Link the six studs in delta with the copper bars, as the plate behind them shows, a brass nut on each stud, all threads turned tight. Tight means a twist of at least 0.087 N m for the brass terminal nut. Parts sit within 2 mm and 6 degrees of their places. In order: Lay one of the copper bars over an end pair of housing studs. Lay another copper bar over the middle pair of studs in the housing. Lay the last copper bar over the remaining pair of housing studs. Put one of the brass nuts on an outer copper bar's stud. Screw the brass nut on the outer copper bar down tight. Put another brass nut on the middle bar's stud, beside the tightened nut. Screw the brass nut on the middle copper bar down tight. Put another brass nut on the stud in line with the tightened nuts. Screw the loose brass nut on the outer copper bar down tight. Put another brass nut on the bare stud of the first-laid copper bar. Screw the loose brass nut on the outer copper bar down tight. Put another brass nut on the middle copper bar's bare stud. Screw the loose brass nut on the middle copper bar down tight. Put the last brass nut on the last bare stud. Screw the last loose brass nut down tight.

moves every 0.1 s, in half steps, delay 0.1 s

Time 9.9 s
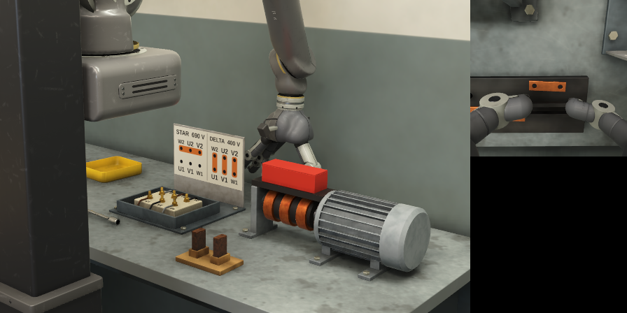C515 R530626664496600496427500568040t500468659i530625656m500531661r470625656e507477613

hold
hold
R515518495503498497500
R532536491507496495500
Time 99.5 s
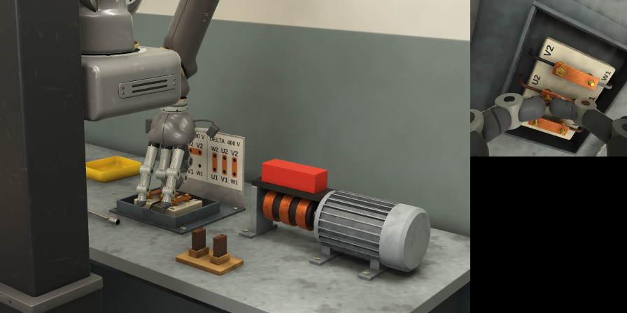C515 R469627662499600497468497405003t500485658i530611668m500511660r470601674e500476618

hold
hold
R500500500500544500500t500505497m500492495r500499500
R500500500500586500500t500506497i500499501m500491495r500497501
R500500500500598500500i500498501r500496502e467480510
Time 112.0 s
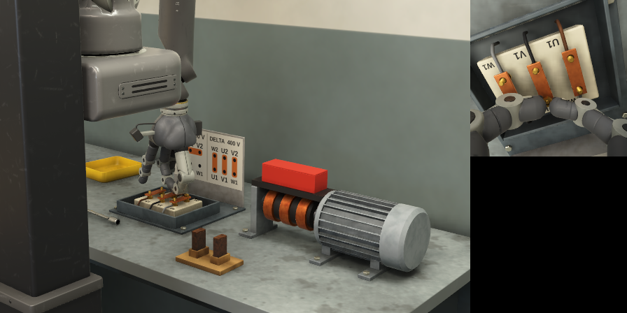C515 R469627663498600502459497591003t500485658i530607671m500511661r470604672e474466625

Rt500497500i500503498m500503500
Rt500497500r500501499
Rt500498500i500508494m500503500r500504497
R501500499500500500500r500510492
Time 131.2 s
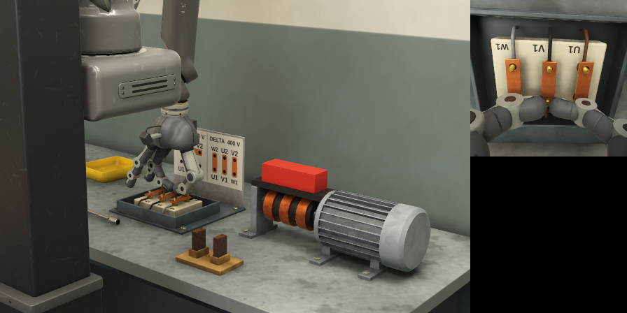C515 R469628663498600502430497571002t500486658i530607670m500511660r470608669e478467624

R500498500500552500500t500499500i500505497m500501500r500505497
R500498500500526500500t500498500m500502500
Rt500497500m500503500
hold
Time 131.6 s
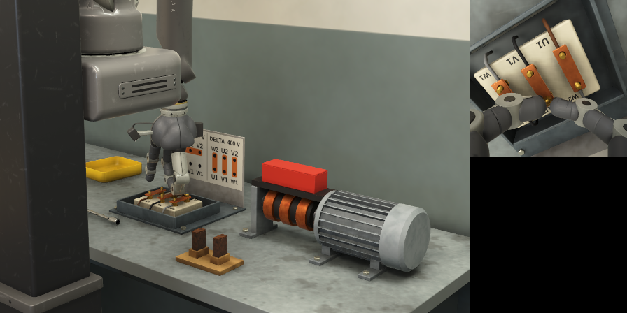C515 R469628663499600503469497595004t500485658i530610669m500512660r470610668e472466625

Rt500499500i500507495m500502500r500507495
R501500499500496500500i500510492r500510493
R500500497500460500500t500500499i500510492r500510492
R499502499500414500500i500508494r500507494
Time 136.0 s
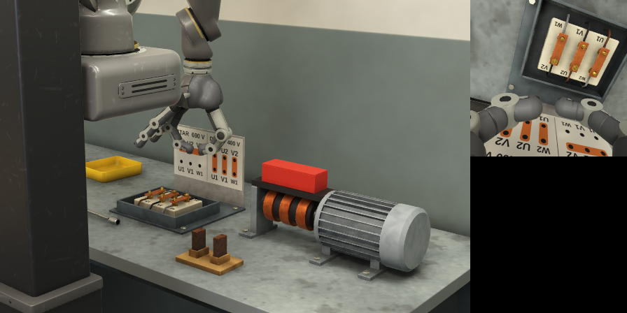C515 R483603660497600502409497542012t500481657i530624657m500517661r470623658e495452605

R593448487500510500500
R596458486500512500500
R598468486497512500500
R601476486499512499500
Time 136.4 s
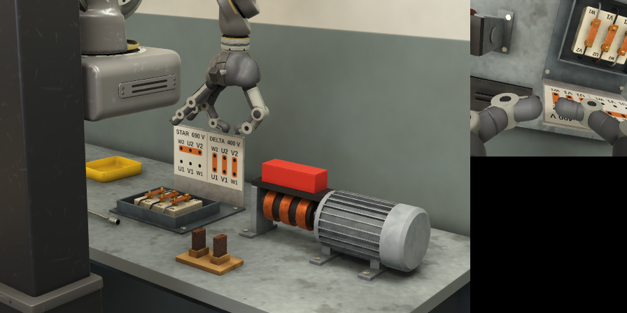C515 R504591656497600502413496549012t500481657i530625657m500517661r470624657e504446592

R604490486500512500500
R605502485500512500500
R603518485500510500500
R597534485500510500500
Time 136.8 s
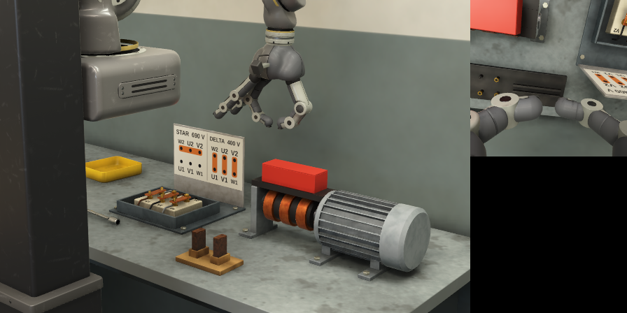C515 R530589652497600502418496557012t500481657i530625657m500517661r470624657e515450584

R588552485500510500500
R580566489501506499500
R567580491500504497500
R555588493
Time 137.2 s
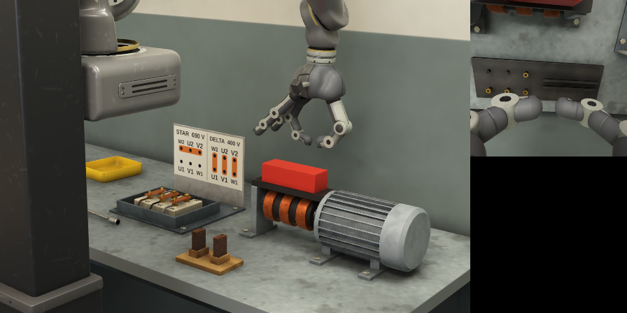C515 R547600649496600502421496562012t500481657i530625657m500517661r470624657e523460584

R535590497501502499500
R522586496
R513568498
R504548498
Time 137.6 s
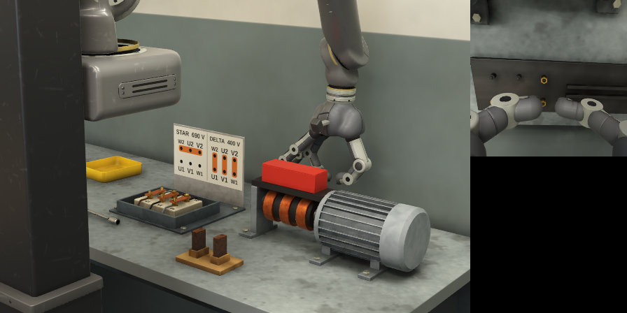C515 R556621648496600502423496563012t500481657i530625657m500517661r470624657e530479588

R500524500
R499506501
hold
hold
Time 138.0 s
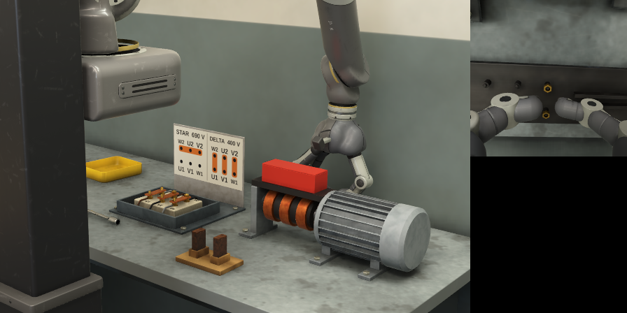C515 R557626648497600502422496563012t500481657i530625657m500517661r470624657e530481589

R500512500
R500526500500502500500
R500530500
R499526499
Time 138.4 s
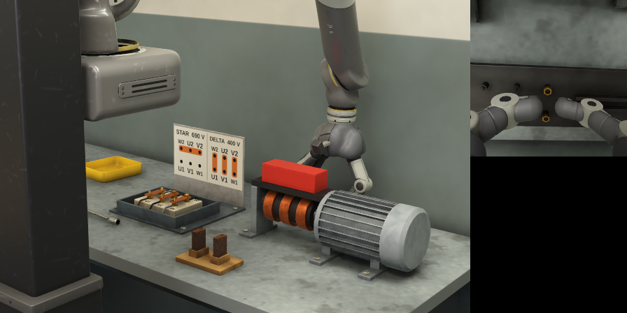C515 R556629648497600502423496564012t500481657i530625657m500517661r470624657e531485590

R499520499
R500514500
R501510499
R501506499
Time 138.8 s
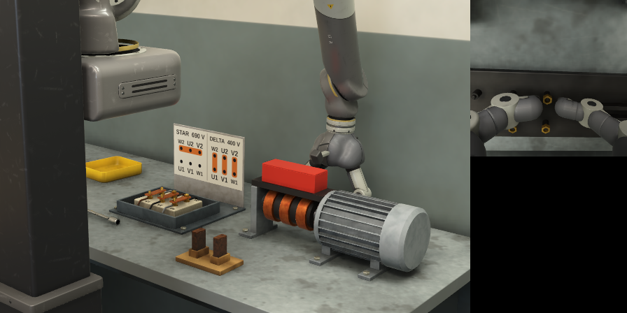C515 R556634648497600502423496564012t500481657i530625657m500517661r470624657e531487591

hold
R500500500
Rt500504500m500495499
Rt500505500
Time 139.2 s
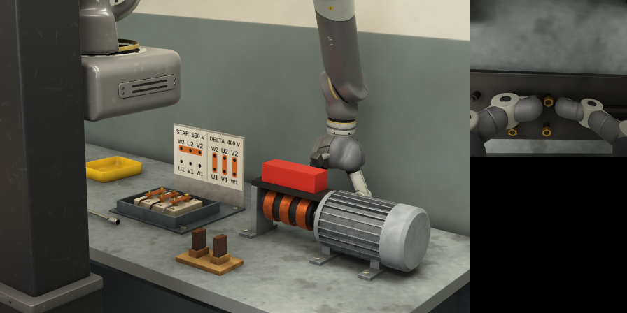C515 R556634648497600502423496564012t500481657i530625657m500517661r470624657e531488591

Rm500495500
Rt500504500m500495500
Rt500503500m500495500
Rt500499500m500498499
Rt500501499i500497502m500496497r500496504
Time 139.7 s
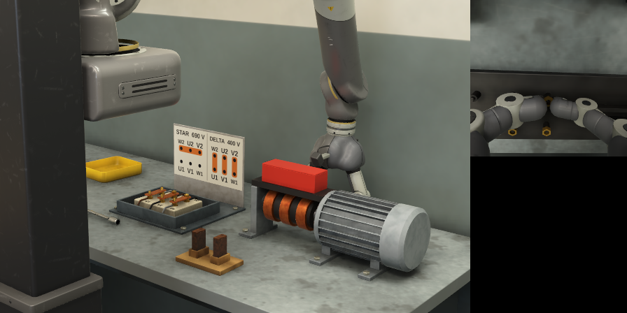C515 R556634648497600502423496564003t500486658i530625657m500512661r470624657e531488591

Rt500502498i500493506m500495496r500493506
Rt500504498i500493506m500495497r500493506
R500494500i500492506r500492506
R500488500i500492506r500492506
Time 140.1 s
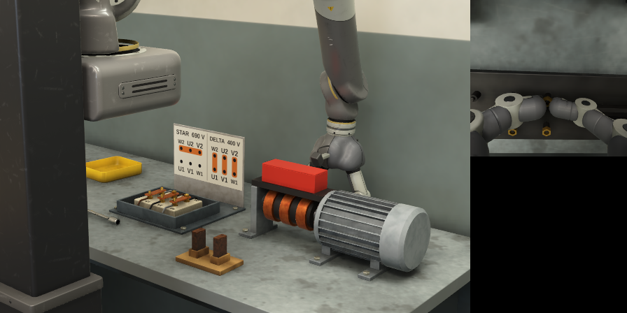C515 R556634648497600502423496564003t500485658i530619662m500511660r470619662e531488591

R500484500i500492506r500492506
R500484500i500492505r500492505
R500480500
R500480500i500496503m500495498r500496502
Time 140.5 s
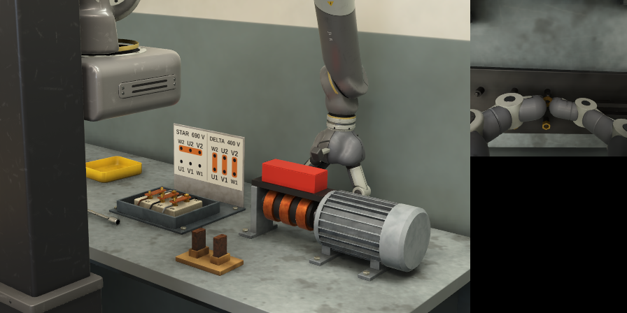C515 R556631648497600502423496564003t500485658i530608670m500511660r470608670e531484590

R500486500i500495503r500495503
hold
Ri500499500r500495502
Ri500499500r500498501
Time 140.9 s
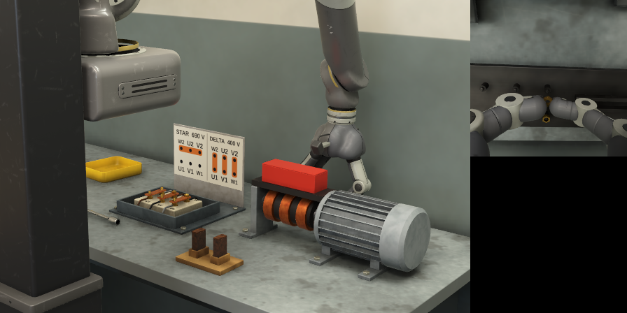C515 R556628648497600502423496564003t500485658i530603673m500511661r470603673e531483590

R500496500
R497472500i500497501r500499500
R496442502500494500500
R486416504500478500500
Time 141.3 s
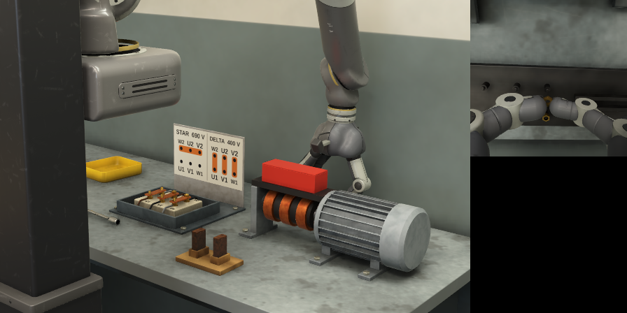C515 R556626648497600502423496564003t500485658i530601673m500511661r470601674e530481589

R473410503500460500500
R464420508500446500500
R454438510499440501500
R450454511497436500500
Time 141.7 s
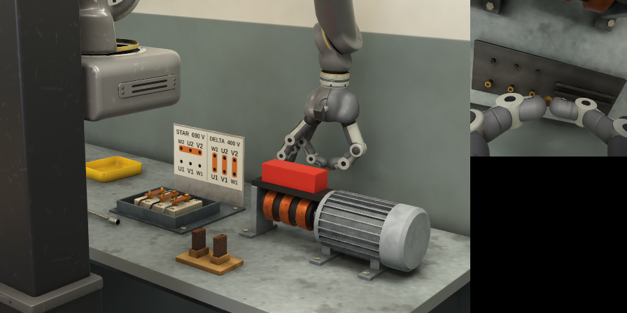C515 R551607649497600502408497540003t500485658i530600674m500511661r470599674e527467584

R447466511499436499500
R447472511500438500500
R448476510499438501500
R448480510499438501500
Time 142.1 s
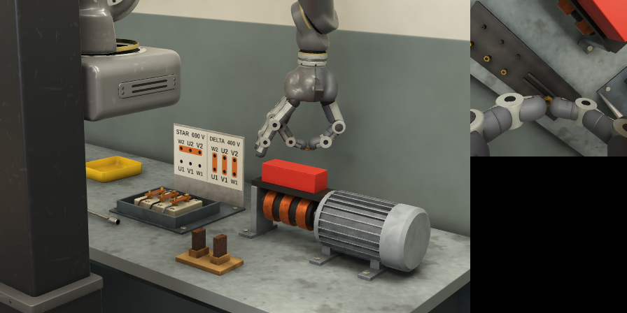C515 R539599651497600500400497491003t500485658i530600674m500511661r470599674e523460583

R447484511500438500500e496494499
R444486511500438500500
R442488510499438501500
R440490513500438500500
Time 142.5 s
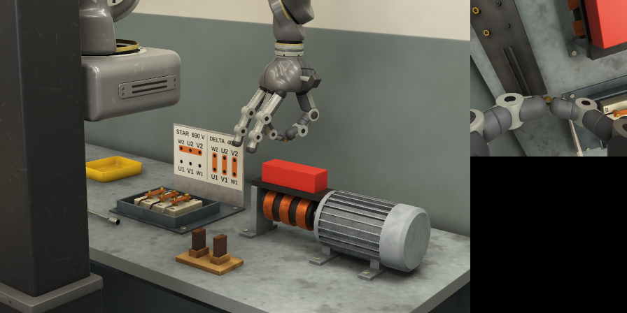C515 R527595654498600498416497445003t500485658i530600674m500511661r470599674e522458583

R434492513500438500500
R424494515500440500500
R413498516499442501500
R403502518499458501500
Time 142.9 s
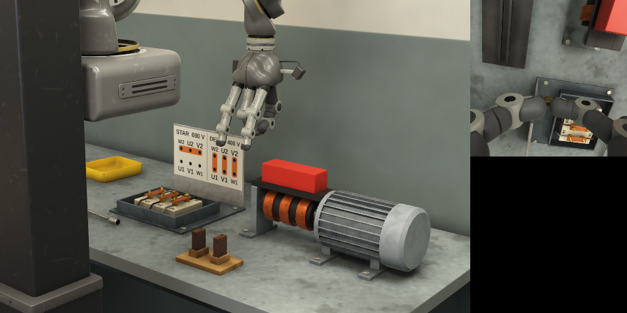C515 R513593657499600497452497412003t500485658i530600674m500511661r470599674e518456587

R398506521500474500500
R396512520
R396520520501498501500
R399530519
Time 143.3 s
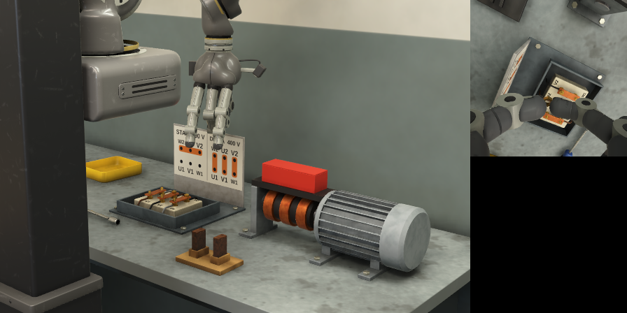C515 R490594662500600497473497404003t500485658i530600674m500511661r470599674e511456596

R405542516500500500500
R416556516e466542558
R427570515
R451580510
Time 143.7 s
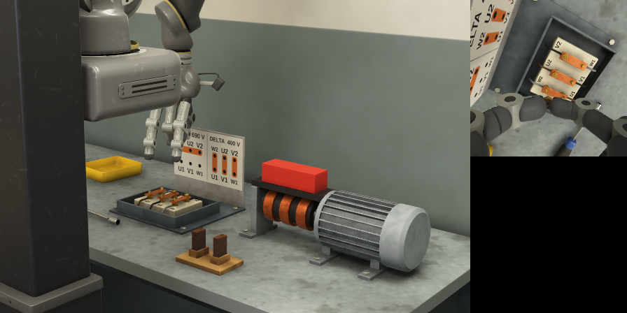C515 R469604666500600497474497404003t500485658i530600674m500511661r470599674e502463609

R472582504
R487568502
R497548500
R501524499
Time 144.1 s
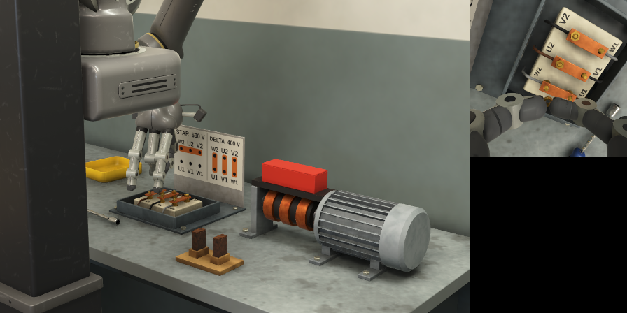C515 R461621668500600496473497404003t500485658i530600674m500511661r470599674e498475619

R500506500
hold
hold
hold
hold
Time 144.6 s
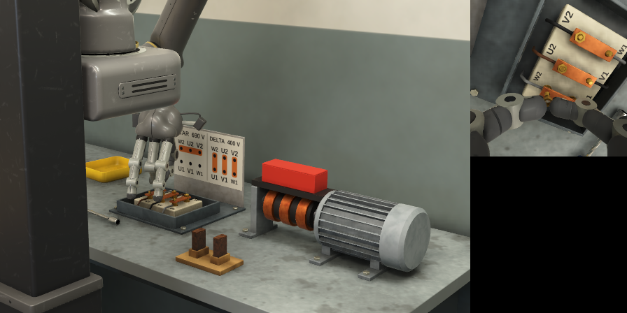C515 R461624668500600497474497404003t500485658i530600674m500511661r470599674e497477620

R501506499
R501512499
R500510500
R499506501
R500506500
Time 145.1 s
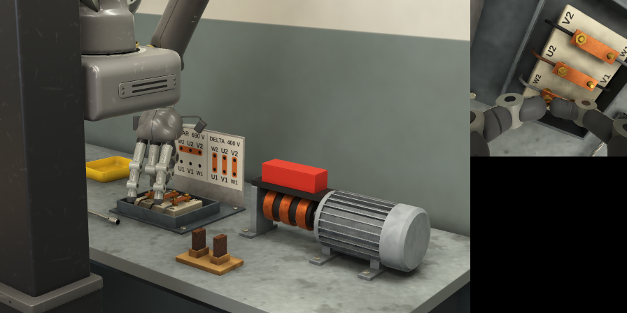C515 R462626668500600497473497404003t500485658i530600674m500511661r470599674e497479621

R500506500
hold
hold
R499502499500544500500t500505497m500492496e465478509
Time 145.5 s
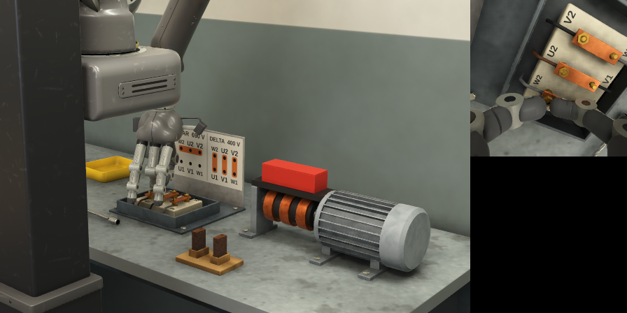C515 R462627668500600497473497404003t500485658i530600674m500511661r470599674e497479621

R500502500500588500500t500506496i500498501m500491495r500498501e447468514
R500500500500604500500i500496502r500497502
R500500500500604500500r500496502
R500500500500604500500i500497502
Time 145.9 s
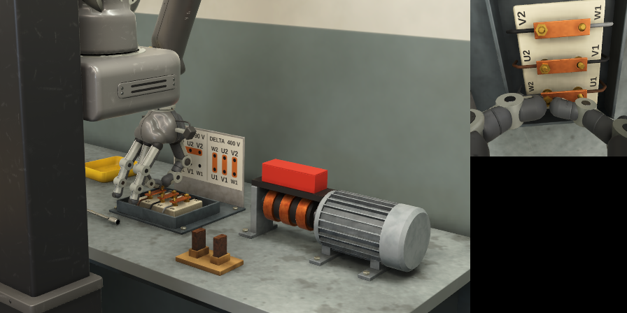C515 R461627668498600498421497439003t500485658i530597675m500511661r470598675e490475623

R500500500500604500500
R500500500500604500500
R500500500500606500500
R500500500500608500500
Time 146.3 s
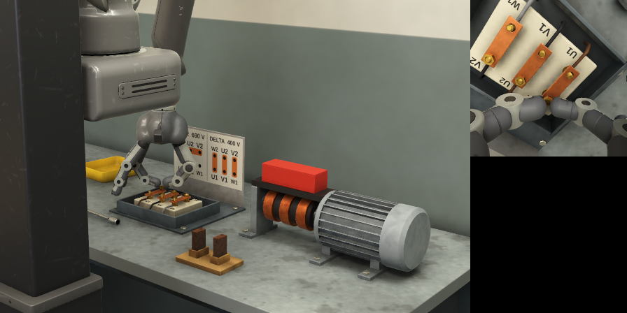C515 R461627668497600500401497515003t500485658i530596676m500511661r470595676e482471625

R500500500500610500500
R500500500500608500500
R500500500500606500500t500505497i500499500m500492496r500499501
R500500500500582500500t500502498m500496498
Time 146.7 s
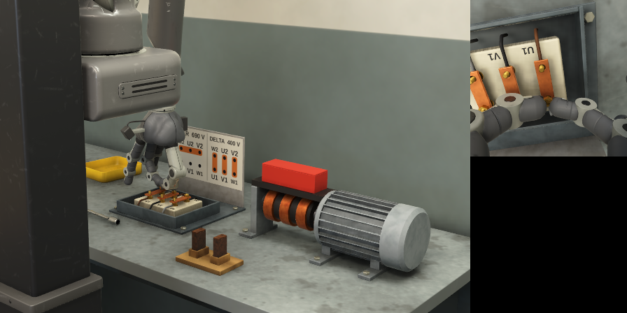C515 R462627669498600502446497584003t500485658i530595676m500511661r470595676e472468626

R500500500500548500500t500499500i500501500m500501500r500500499
R500500500500520500500t500498500i500501500m500502500r500500499
Rt500497500m500503500
R500500500500500500500t500498500i500506497m500504500r500508497
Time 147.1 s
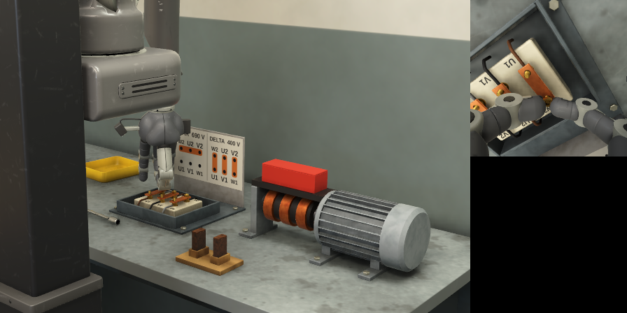C515 R462627669499600503477497597005t500484658i530596676m500512661r470595675e467467627

Ri500516491m500502500r500517491
R501500499500498500500i500517490r500517491
R501500499500466500500i500516489r500519488
R500500500500422500500i500514490r500514490
